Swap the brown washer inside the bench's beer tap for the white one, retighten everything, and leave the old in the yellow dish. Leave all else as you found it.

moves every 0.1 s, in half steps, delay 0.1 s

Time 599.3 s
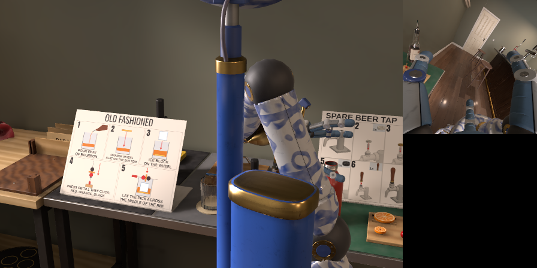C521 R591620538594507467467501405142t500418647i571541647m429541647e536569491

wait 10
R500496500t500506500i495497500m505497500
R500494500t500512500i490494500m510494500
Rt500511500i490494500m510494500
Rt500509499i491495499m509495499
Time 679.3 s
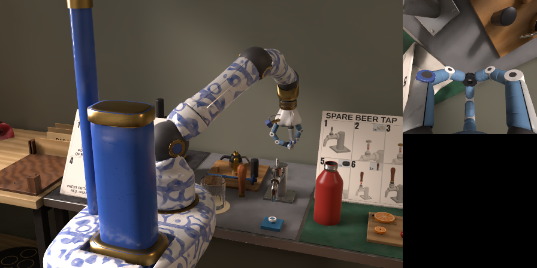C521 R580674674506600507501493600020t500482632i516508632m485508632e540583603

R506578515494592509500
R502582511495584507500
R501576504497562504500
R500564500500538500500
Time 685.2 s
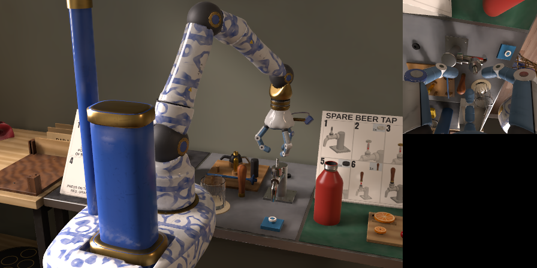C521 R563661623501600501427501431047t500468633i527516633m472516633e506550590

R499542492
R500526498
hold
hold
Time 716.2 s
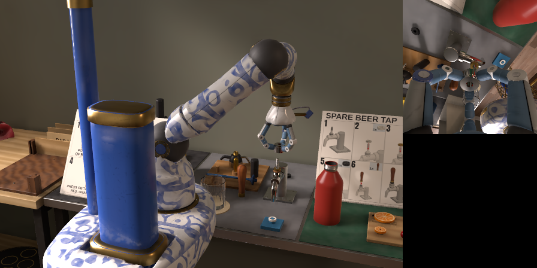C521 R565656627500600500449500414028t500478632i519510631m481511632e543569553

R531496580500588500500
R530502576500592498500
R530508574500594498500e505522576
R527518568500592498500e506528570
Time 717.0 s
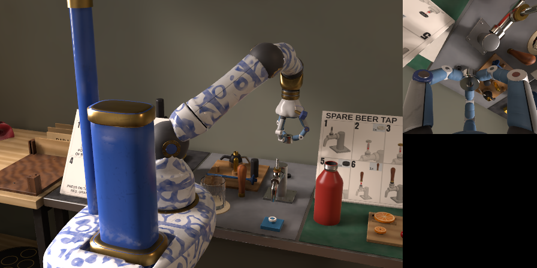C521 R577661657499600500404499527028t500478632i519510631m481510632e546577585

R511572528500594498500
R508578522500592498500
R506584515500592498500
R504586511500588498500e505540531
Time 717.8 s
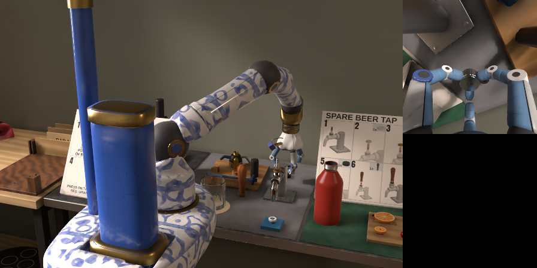C521 R580694665500600500493500600028t500478632i519510631m481510632e546592602

R500530500500504498500
R500516500
Ri493496496m507495495
hold
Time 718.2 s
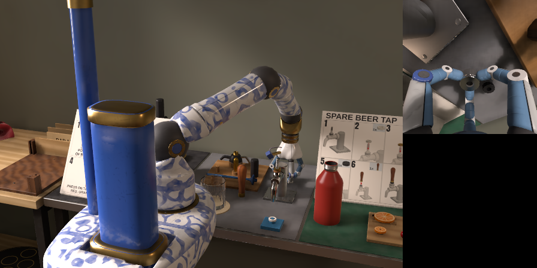C521 R580701665500600500499500600028t500478632i519510631m481510632e547596604

hold
hold
R500502500
R500506500
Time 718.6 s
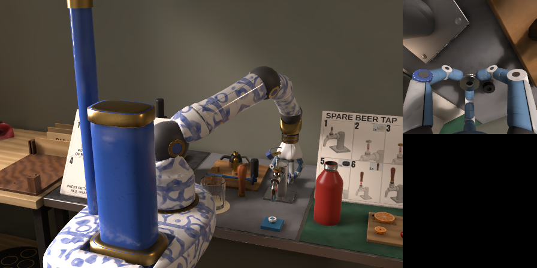C521 R580701665500600500499500600028t500478632i519510631m481510631e547596604

R500506500
R498506498
R498506498
R500506500
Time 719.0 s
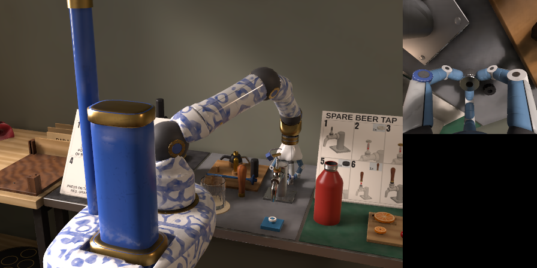C521 R580702665501600500499500600028t500478631i519510631m481510631e547597604

R500498500
R500498500
hold
hold
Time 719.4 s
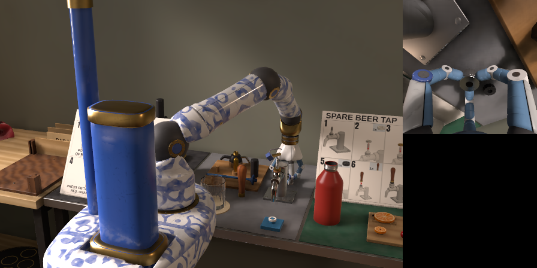C521 R580702665500600500499500600028t500477632i519510631m481510631e547597604

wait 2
Rt500502499i496498498m504498498
Rt500501500i499500500m501500500
Rt500499500i501500500m499500500
Rt500498500i501501500m499501500
Rt500497500i502501500m498501500
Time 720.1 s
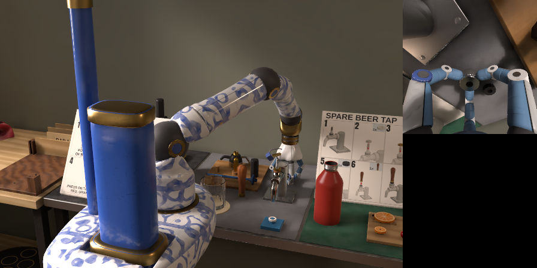C521 R580702665500600500499500600031t500476632i520511632m479511632e547597604

Rt500497500i502501500m498501500
Rt500496500i504503500m496503500
Ri504503501m497503501
Rt500498501
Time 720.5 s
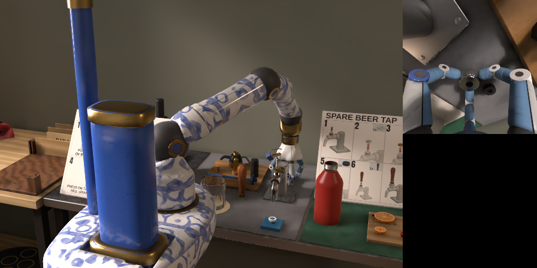C521 R580702665500600500499500600038t500472632i523513632m477513632e547597604

Rm499501501
R500492500
R500476500
R500456500500502500500t500502500i499500500m501500500
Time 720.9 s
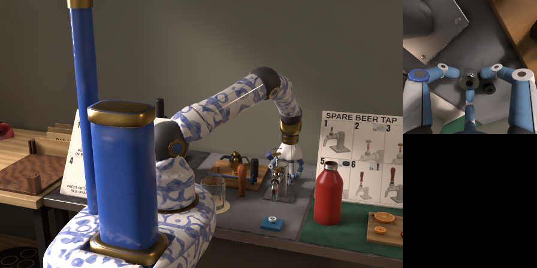C521 R580700665500600500499500600042t500471633i525514632m475514633e547596604

R500438498500506500500t500504499i496498499m504498499
R499422496500510502500t500503500i498499500m502499500
R497406493500516502500t500502499i498499499m502499499
R494398487500520500500t500504499i495497498m505497498
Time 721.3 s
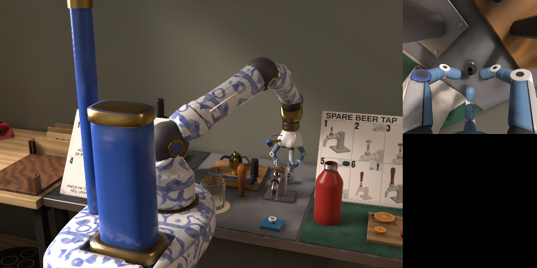C521 R580687664500600500504500600036t500474632i523513632m478513632e545589601

R492396478500524500500t500500499i499500500m501499500
R488402465500526502500t500499501m499500501
R482408452500526502500e472432451
R475426435500528502500
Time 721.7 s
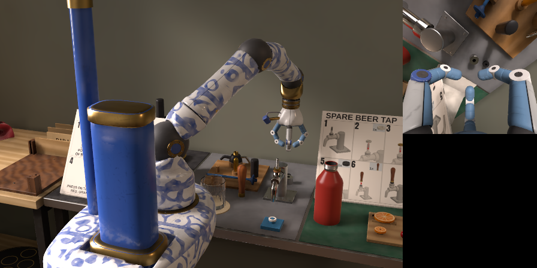C521 R578666658500600500522499598034t500475632i521512632m479512632e539575595

R470448418500528502500i501500501
R465470409498526502500
R462488402498526502500
R462502402498524502500
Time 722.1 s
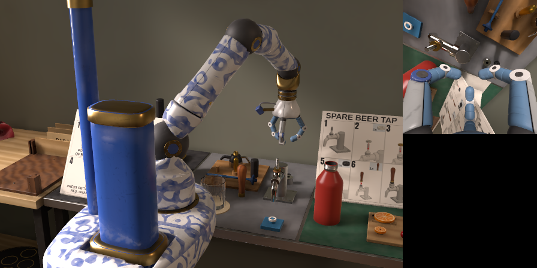C521 R571656641500600501540499591035t500474633i522513633m478513632e530560582

R462510402500522502500
R469524422500516502500
R480540450498510500500
R492546478
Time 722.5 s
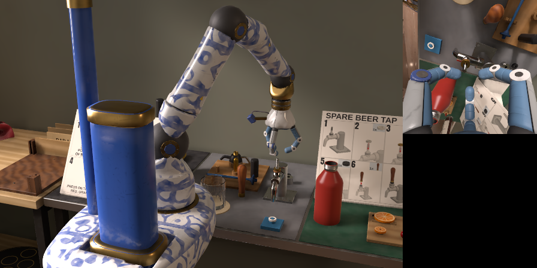C521 R563660623500600501553499585035t500474633i522513633m478513632e520551573

R497540493
R500524498500500502500
R500510500
hold
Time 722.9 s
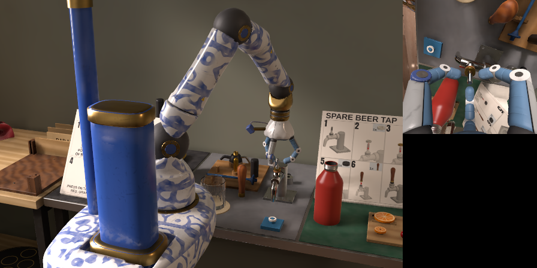C521 R563667622500600500554500584035t500474633i522513633m478513632e523553574

hold
hold
R500512500
R500526500e516512501
R500532500e520514503
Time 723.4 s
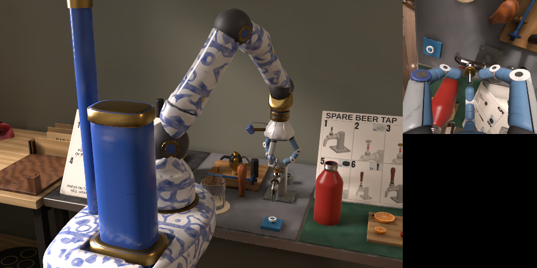C521 R563668622500600500554500584035t500474633i522513633m478513632e523553574

R500526500e515512505
R500516500
hold
hold
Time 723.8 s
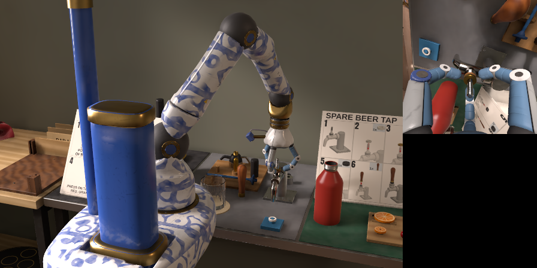C521 R563673622499600500554500584035t500474633i522513633m478513632e527556575

Rt500503500i497499500m502499500
Rt500505500i495498500m504498500
Rt500505500m504498500
Rt500504500i496497500m504498500
Rt500503500i496497500m504498500
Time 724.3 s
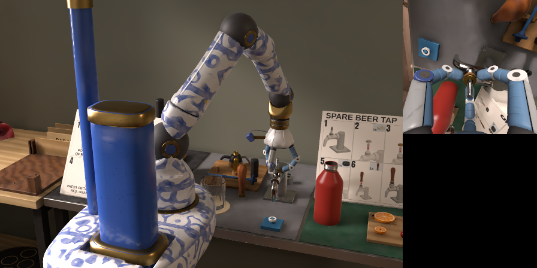C521 R563673622500600500554500584028t500478633i519511633m481511633e527556575

Rt500503500i496497500m504498500
Rt500503500i495497500m504498500
Rt500501500i499500500m501500500
Rt500501498i497499498m503498498
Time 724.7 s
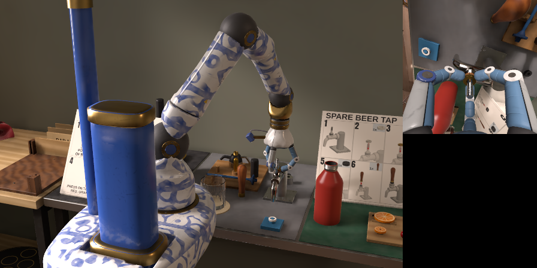C521 R563673622500600500554500584020t500482633i515508633m484509633e527556575

Rt500502498i496498497m504498497
hold
Rm503498498
hold
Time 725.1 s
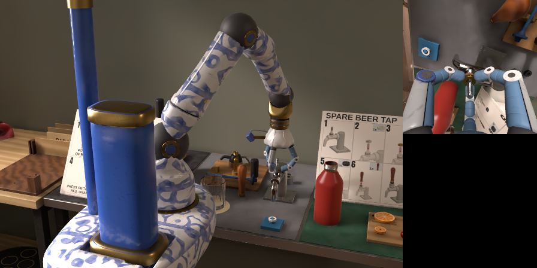C521 R563673622500600500554500584019t500482632i515508633m485509632e527556575

hold
R500488500
R500476500
R500470500
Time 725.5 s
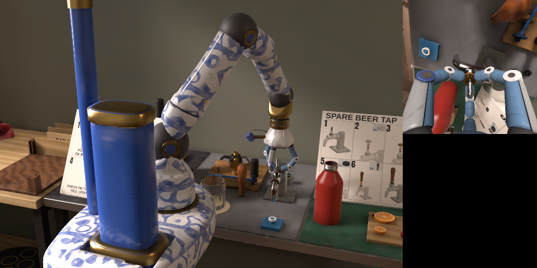C521 R563673622500600500554500584019t500482632i515508633m485509632e526555574

R500470500
R500472500
R500472500
R500474500
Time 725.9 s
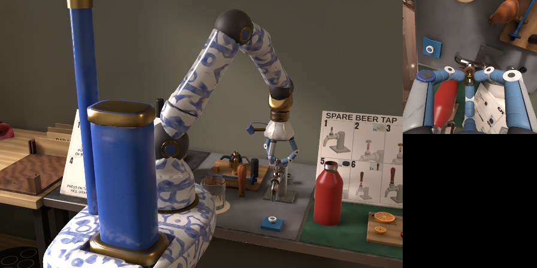C521 R563666622500600500554500584019t500482632i515508633m484509632e522552573

R500476500
R500484500
hold
hold
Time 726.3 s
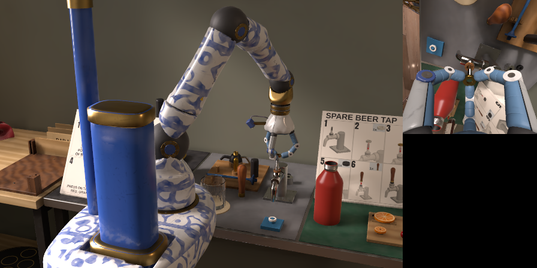C521 R563662622500600500554500584019t500482632i515508633m484509632e521551572

hold
R503484496500502500500
R506466487500504500500
R515458462500506500500
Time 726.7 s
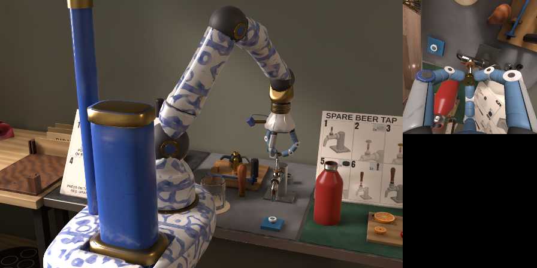C521 R563660621500600500554500584019t500482632i515508633m484509632e520551572

R525462437500510500500
R535474417500512500500
R539486405500514500500
R541500402500516500500
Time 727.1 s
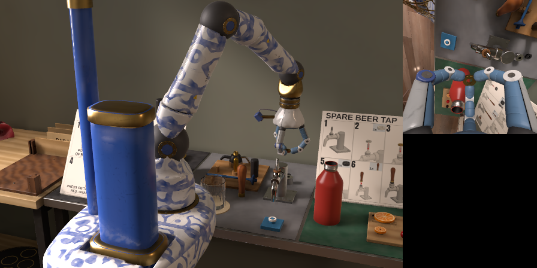C521 R570653605500600501562500579019t500482632i515508633m484509632e514547565

R541512402498516500500
R536536411498516500500t500501499i497497497
R531560424500516500500e539518472
R524580441500518500500e553526477
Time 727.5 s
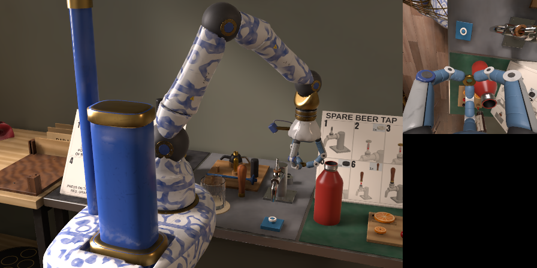C521 R577658588500600500569500572019t500481632i515508632m484509632e516548561

R520594453498518500500
R513600470498516498500
R507604481498514498500t500502499i498499499
R504602489498514498500
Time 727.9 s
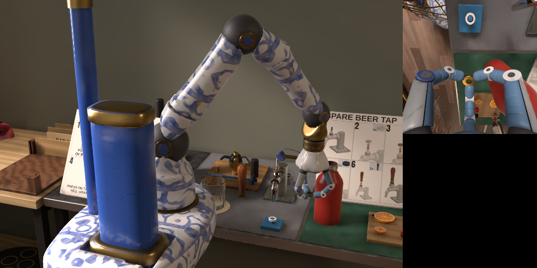C521 R581680578500600500578500562019t500481632i515507632m484508632e531557557

R503598492500512500500
R502582498
R500564500500504498500
R498546500
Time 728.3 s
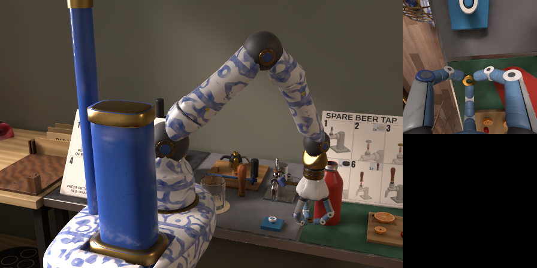C521 R581697577499600501582500558019t500481632i515507632m485508632e540565559

R498532500
R500518500
hold
hold
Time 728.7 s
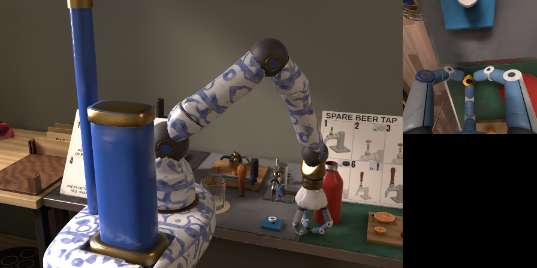C521 R581703577500600500582500557019t500481632i515507632m485508632e545569561

hold
R500500500
R500504500
R500506500
R500508500
R500508500
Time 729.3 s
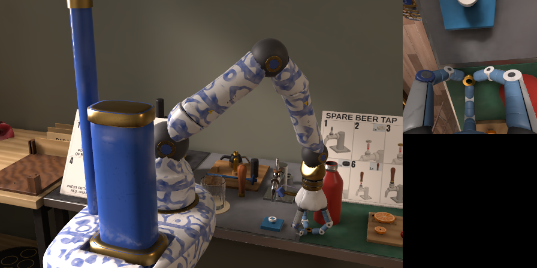C521 R581704577500600500582500557019t500481632i515507632m485508632e545570561

R500508500
R500500500
hold
hold
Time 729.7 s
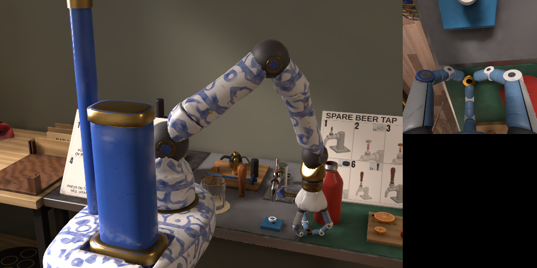C521 R581704577500600500582500557019t500481632i515507632m485508632e545570562

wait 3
Rm502498499
Rt500501500i499500500m501499500
Rt500499500i501500500m499500500
Ri501501500m499501500
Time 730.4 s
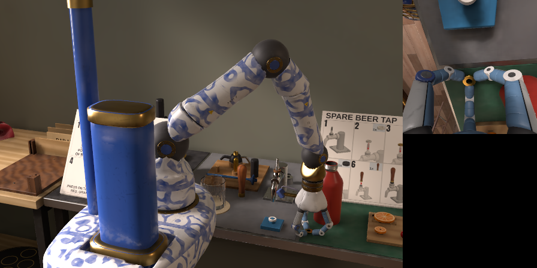C521 R581704577500600500582500557021t500481632i516508632m484508632e545570562

Rt500498500i502501500m498501500
Rt500497500i502501500m498502500
Rt500495500i505503500m496503500
Rt500494500i505504500m495503500
Rt500495501
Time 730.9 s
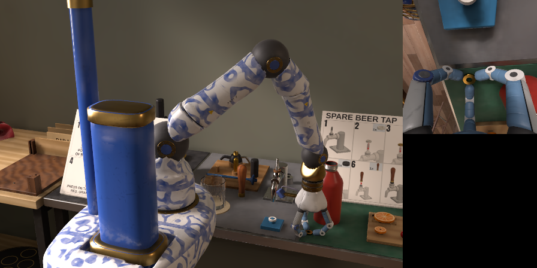C521 R581704577500600500582500557028t500477632i519510632m481511632e545570562

Rt500496501i502502501m498501501
R500498500t500497501i502501501m498501501
R500486500t500497501
R500468500t500499500i501501500
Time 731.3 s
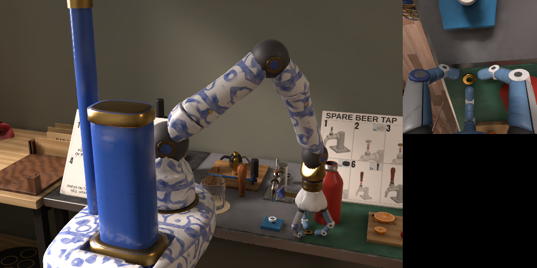C521 R581704577500600500582500557036t500472633i522512633m478512632e545570561

R500440500500496500500t500502500
R500418502500494500500
R499402504500490500500
R497394506500488500500
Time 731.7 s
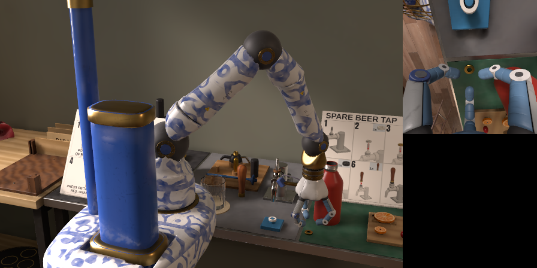C521 R581690578500600500580499559036t500473633i522513632m478513633e535560559

R496388510500488502500
R494388513500488502500
R492392523500486502500
R488394532500484500500
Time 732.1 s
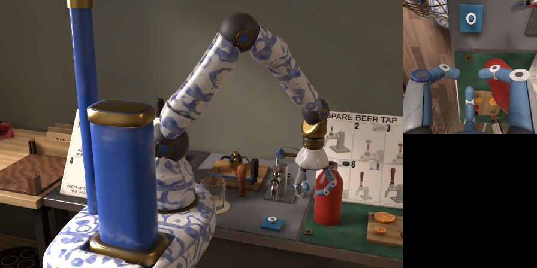C521 R580667580501600500575500566036t500474633i522513632m478513633e521550558

R479414553500484500500
R471442574500486502500
R464470593500486502500
R460490601500486502500
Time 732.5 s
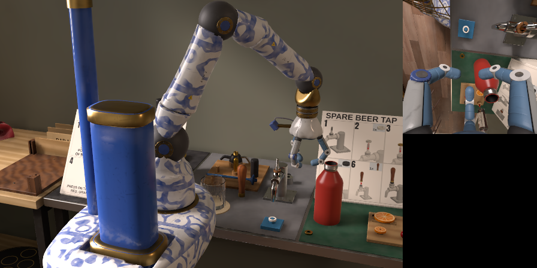C521 R576652590501600500568500573036t500474633i522513632m478513633e513547561

R458500604502486500500e508504524
R458506602502486500500
R462524589502488500500
R469546576502490500500
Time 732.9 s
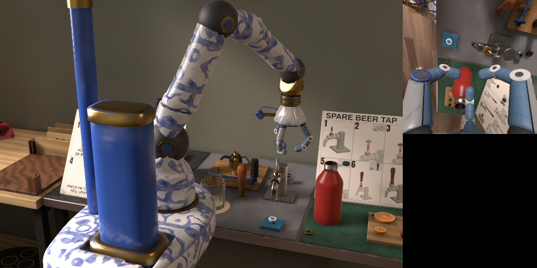C521 R567651611500600500560500580036t500474633i522513632m478513633e514547567

R482560548
R493562519500498500500
R498554502500498500500
R500540498
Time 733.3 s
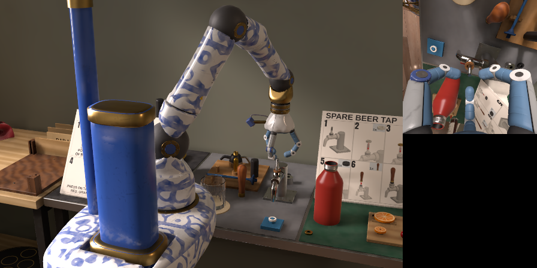C521 R563663622500600500556500583036t500474633i522513632m478513633e521551573

R500522500
hold
hold
hold
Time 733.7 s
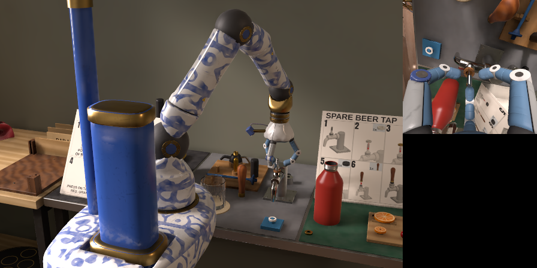C521 R563668622500600500556500583036t500474633i522513632m478513633e524553574

R500512498
R500526498
R500530500
R498526500
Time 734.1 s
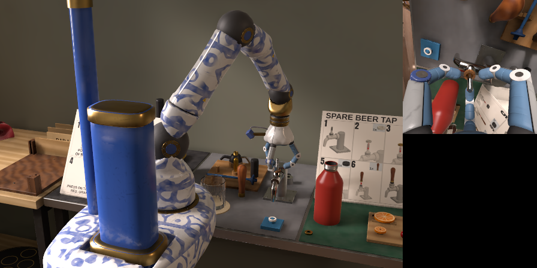C521 R563672622500600500556500583036t500474633i522513632m478513633e525554575

R500516500
hold
R500500500
Rt500503500i498499500m503499500
Rt500505500i496498500m504498500
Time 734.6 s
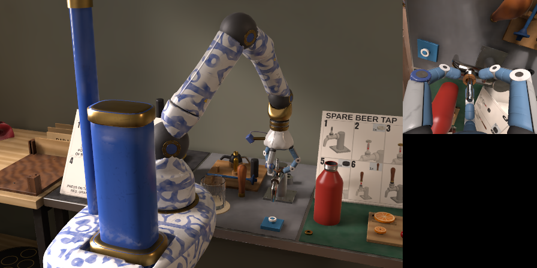C521 R563675622500600500556500583036t500474633i522513632m478513633e527556576

Rt500505500m504498500
Rt500504500i496498500m504497500
Rt500503500i496497500m504497500
Rt500503500i496497500m504498500
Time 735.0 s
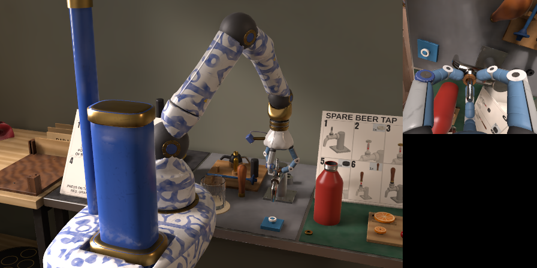C521 R563675622500600500556500583025t500479633i518511632m482510633e527556576

Rt500504500i496497500m505498500
Rt500504500i496498500m505498500
Rt500500498i498499498m502499498
Rt500502497i495498496m504497496
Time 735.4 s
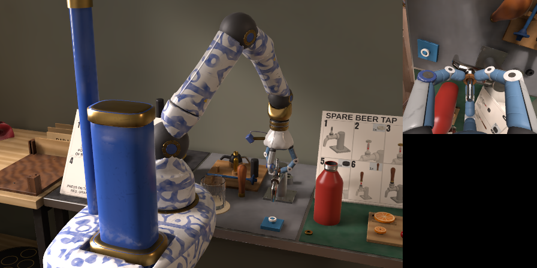C521 R563674622500600500556500583019t500482634i516509633m485509634e527555576

hold
hold
Rt500502499i496498498
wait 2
R500490500
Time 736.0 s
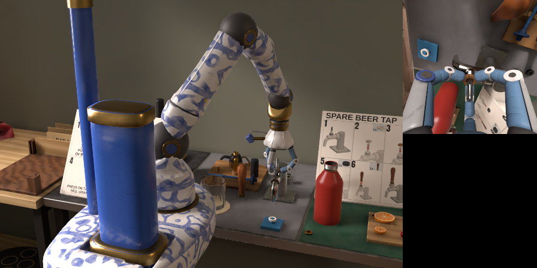C521 R563675622500600500556500583019t500482632i515509632m485508632e527556576

R500480500
R500474500
R500474500
R500474500
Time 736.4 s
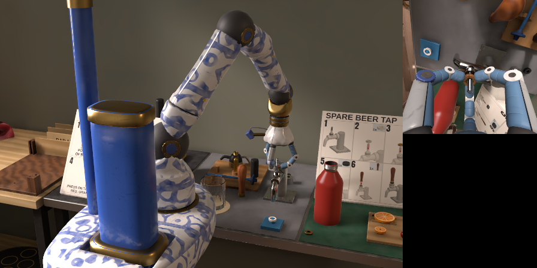C521 R563671622500600500556500583019t500482632i515509632m485508632e525554575

R500474500
R500474500
R500474500
R500476500
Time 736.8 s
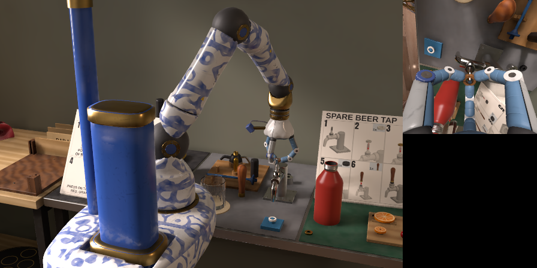C521 R563665622500600500556500583019t500482632i515509632m485508632e522552574

R500478500e494496489
hold
R500496500
hold
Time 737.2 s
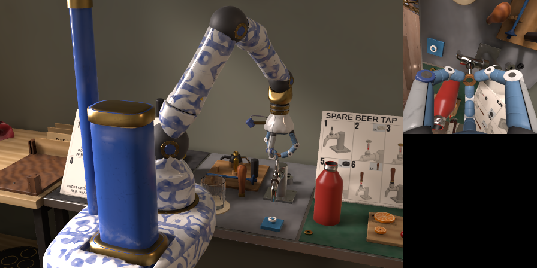C521 R563662622500600500556500583019t500482632i515509632m485508632e520551572

R500498500
R500496500502500500500
R499486508504500499500
R495474517509500497500
R488468536519500495500
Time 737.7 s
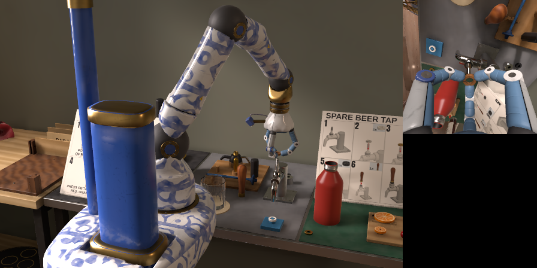C521 R562659624501600503556497583019t500482632i515509632m485508632e518550571

R481472553528500493500
R471476572536502494500i496497497
R466480590541506499500
R461486597544510505500
